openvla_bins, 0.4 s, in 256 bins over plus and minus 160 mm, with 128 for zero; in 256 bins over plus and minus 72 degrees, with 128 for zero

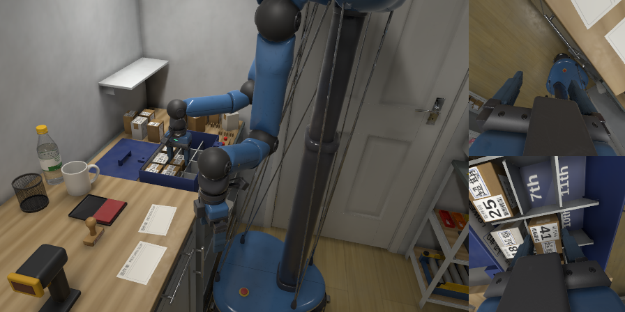R -224 16 1323, -6 84 54, 97 17 -15, 58. L -59 205 868, -6 84 53, -38 -51 77, 94. Base. Camera 1639, 6 -84 -53

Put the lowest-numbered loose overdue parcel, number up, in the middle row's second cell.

128 128 128 128 128 128 141 128 128 128 128 128 128 255 128 128 128
